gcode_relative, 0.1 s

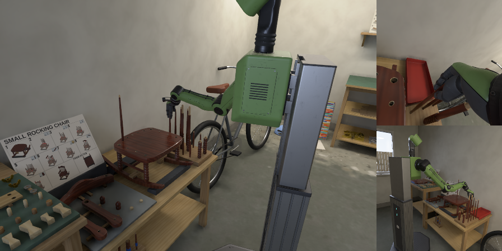R 587 -511 244, 4 -6 -100, 58 -81 7, 1, tips 14 40 125, 24 57 126, 7 55 125, -10 41 62. Base. Camera 17 917 838, 27 -88 -39, -95 -31 3

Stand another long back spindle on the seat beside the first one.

G91 G1 X1.8 Y0.6 Z18.7 A-0.1 B-0.1 C-0.8 S0.0
